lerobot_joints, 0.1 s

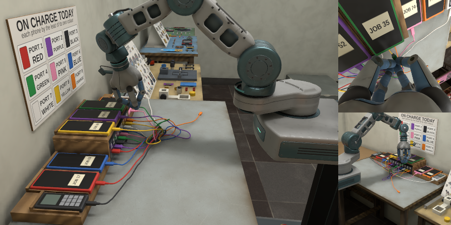R joints -29 34 42 83 33 60 123, 598 -68 120, -19 -25 -95, -89 -37 27, 0, tips 0 -8 155, 16 0 158, 0 6 158, -10 0 160. Torso joints 597. Base. Camera 359 862 530, 11 -90 -42, -99 -12 0
{"j1.pos": -28.6, "j2.pos": 34.0, "j3.pos": 42.3, "j4.pos": 83.4, "j5.pos": 32.5, "j6.pos": 60.1, "j7.pos": 123.3, "grip.pos": 0, "thumb_x.pos": 0.0, "thumb_y.pos": -7.8, "thumb_z.pos": 154.7, "index_x.pos": 16.0, "index_y.pos": 0.0, "index_z.pos": 158.4, "middle_x.pos": 0.0, "middle_y.pos": 6.4, "middle_z.pos": 157.9, "ring_x.pos": -9.5, "ring_y.pos": 0.0, "ring_z.pos": 160.0, "t1.pos": 597.2, "forward.pos": 0.0, "left.pos": 0.0, "turn_left.pos": 0.0}

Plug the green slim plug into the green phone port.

{"j1.pos": -26.8, "j2.pos": 30.4, "j3.pos": 44.7, "j4.pos": 79.4, "j5.pos": 36.3, "j6.pos": 62.0, "j7.pos": 122.3, "grip.pos": 0, "thumb_x.pos": 0.0, "thumb_y.pos": 13.0, "thumb_z.pos": 140.6, "index_x.pos": -22.3, "index_y.pos": 0.0, "index_z.pos": 130.1, "middle_x.pos": 0.0, "middle_y.pos": -30.7, "middle_z.pos": 126.8, "ring_x.pos": 32.2, "ring_y.pos": 0.0, "ring_z.pos": 126.5, "t1.pos": 597.2, "forward.pos": 0.3, "left.pos": 0.0, "turn_left.pos": 0.0}
